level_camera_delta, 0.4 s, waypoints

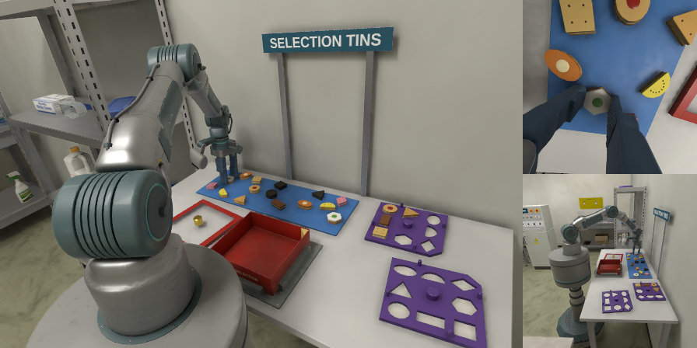R -203 586 1055, -5 100 -7, -61 -8 -79, 39. Base. Camera 611, -5 48 88, 99 11 0

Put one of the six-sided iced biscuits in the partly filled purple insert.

R501493499500501500497 B500500500
